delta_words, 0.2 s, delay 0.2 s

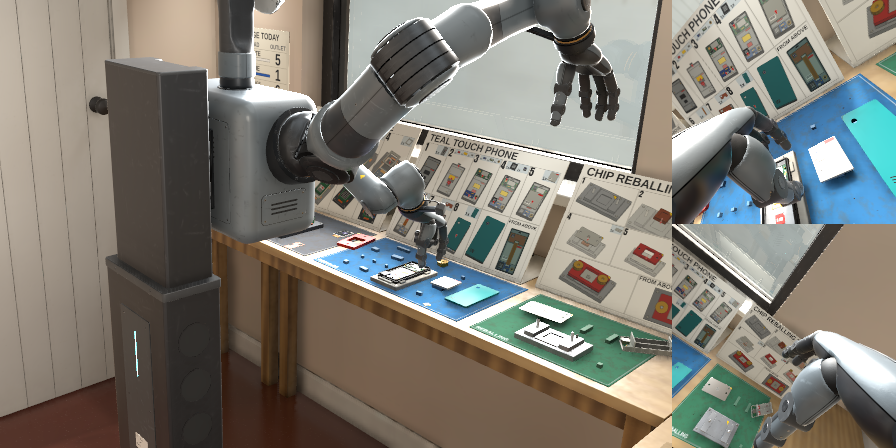R 422 230 1315, 0 100 0, 75 -1 66, 96, tips 17 -13 122, 29 106 123, 6 107 125, -18 107 121. L 227 608 1597, 0 100 1, -59 0 -81, 28, tips 17 -14 124, 26 -74 125, 6 -44 75, -13 -40 66. Base. Camera 667, 1 32 95, 100 -3 0

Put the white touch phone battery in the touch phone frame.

R right 0t500500500 L right 16 up 1 near 23 ccw 1 close 5t499497500i500499500m500500501r500500501 B500500500
